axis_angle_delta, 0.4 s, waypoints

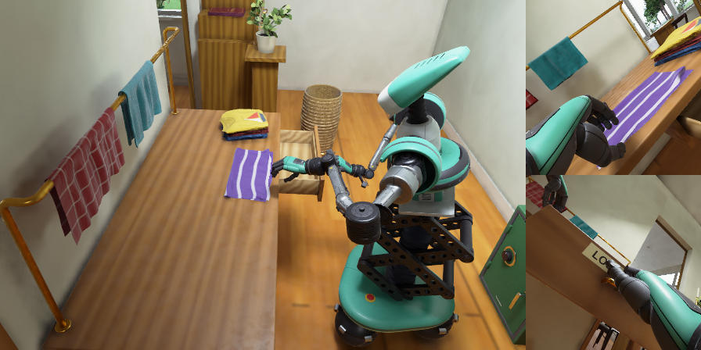R 445 -191 669, 87 31 -38, 35 15 93, 0, tips 65 96 80, 24 81 105, 5 84 111, -13 79 106, -37 82 109. L 529 197 864, 49 -1 -87, -87 3 -49, 31, tips 15 -23 124, 21 -70 125, 4 -70 125, -12 -70 121, -28 -72 109. Base. Camera 144 1329 1737, 31 -75 -59, -92 -40 2

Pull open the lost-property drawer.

right position: -1.9 -0.5 -0.4; rotation: 0.69 -0.14 -0.71 1.4; thumb: 0.0 0.0 0.0; index: 0.0 0.0 0.0; middle: 0.0 0.0 0.0; ring: 0.0 0.0 0.0; little: 0.3 -1.3 0.1
left position: -0.1 0.0 0.0; gripper: 3.2; thumb: 0.0 0.0 0.0; index: 0.0 0.0 0.0; middle: 0.0 -0.1 0.0; ring: -0.1 0.0 0.0; little: 0.0 0.0 0.0
